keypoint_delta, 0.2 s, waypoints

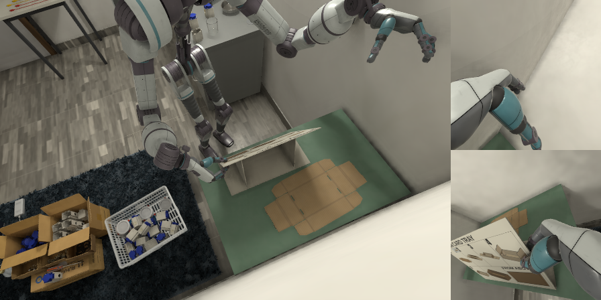R -81 898 397, 72 43 55, 33 48 -81, 0, tips 22 49 153, 29 67 154, 6 67 154. L 490 539 579, -17 37 -91, -92 26 28, 119, tips 21 13 152, 30 -130 154, 6 -130 154. Base. Camera 1820, -8 89 45, 100 9 0

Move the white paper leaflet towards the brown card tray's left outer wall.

R528499512499500500499500500t502516494i500490496m500495498 L501500500
